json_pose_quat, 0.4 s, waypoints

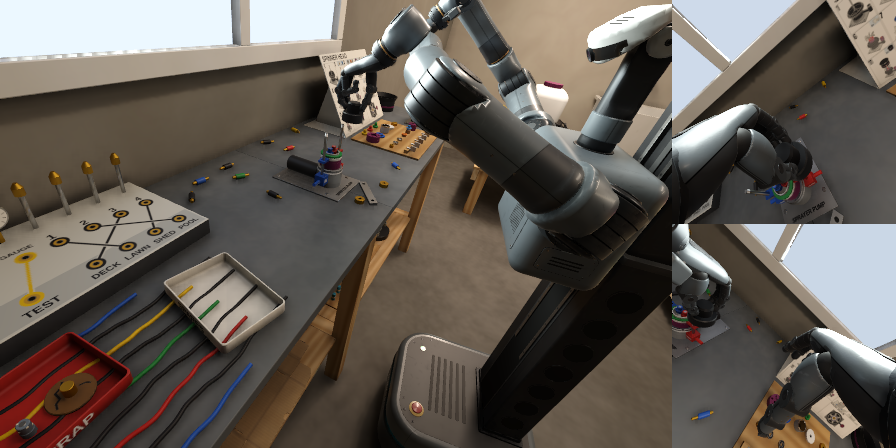R 479 -356 294, 0 0 -100, 100 0 0, 96, tips 17 -13 122, 29 106 123, 6 107 125, -18 107 121. L 565 -154 211, 0 -1 -100, -99 16 0, 28, tips 17 -24 123, 26 -69 125, 6 -69 124, -13 -42 57. Base. Camera 365 735 442, 18 -80 -57, -94 -30 13
{"right": {"position": [0.479, -0.356, 0.294], "rotation": [0.001, -0.707, -0.707, 0.000], "gripper": 0.096, "thumb": [0.017, -0.013, 0.122], "index": [0.029, 0.106, 0.123], "middle": [0.006, 0.107, 0.125], "ring": [-0.018, 0.107, 0.121]}, "left": {"position": [0.565, -0.154, 0.211], "rotation": [0.004, 0.649, -0.760, 0.002], "gripper": 0.028, "thumb": [0.017, -0.024, 0.123], "index": [0.026, -0.069, 0.125], "middle": [0.006, -0.069, 0.124], "ring": [-0.013, -0.042, 0.057]}, "base": [0.000, 0.000, 0.000]}

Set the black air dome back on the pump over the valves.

{"right": {"position": [0.479, -0.355, 0.295], "rotation": [0.000, -0.707, -0.707, 0.000]}, "left": {"position": [0.587, -0.087, 0.224], "gripper": 0.014, "thumb": [0.018, -0.039, 0.120], "index": [0.025, -0.061, 0.123], "middle": [0.006, -0.062, 0.122], "ring": [-0.013, -0.041, 0.058]}}
